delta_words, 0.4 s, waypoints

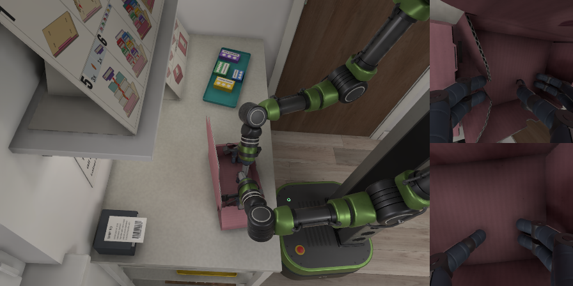R 151 1003 563, -14 99 0, -15 -2 99, 40, tips 0 -29 145, 12 28 146, -12 29 146. L 147 961 453, -8 87 49, -14 -50 85, 40, tips 0 29 146, 12 -28 147, -12 -28 147. Base. Camera 1823, 6 83 55, 100 -7 0

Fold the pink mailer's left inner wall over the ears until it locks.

R right 1 down 15 away 2 tipaway 0 close 15t500502500i500500500m500497502 L right 9 up 35 near 18 tipnear 11 ccw 1 tipleft 8 close 1t500500500i500500500m500500500 B500500500
